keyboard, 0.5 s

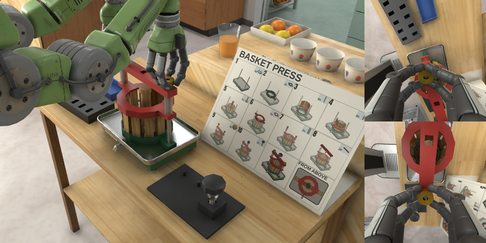R -35 471 841, -1 100 0, 71 1 71, 12, tips 18 -14 147, 18 13 147, -18 15 147, -18 -13 148. L -175 473 1005, 0 100 -1, 93 0 37, 0, tips 21 5 142, 18 -7 143, -18 -7 143, -18 10 144. Base. Camera 728, 0 58 81, 100 -1 0

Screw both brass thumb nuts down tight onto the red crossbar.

R> a1 r1 w1 e42 x12 middle 0 -2 0 L> w1 e39
